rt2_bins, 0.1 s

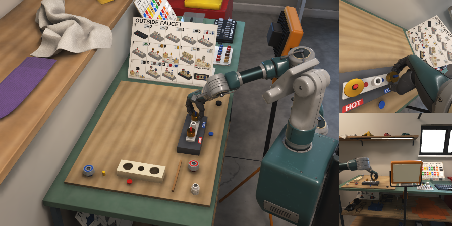R 530 -296 88, 0 -2 -100, 94 -35 0, 33, tips 15 20 124, 24 68 125, 6 69 125, -10 40 66, -21 39 60. Base. Camera -121 940 1152, 42 -67 -60, -85 -53 0

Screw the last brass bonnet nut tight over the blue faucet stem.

0 128 128 128 128 128 128 172 128 128 128 128 130 128 128 126 128 128 128 128 128 128 128 128 128 128
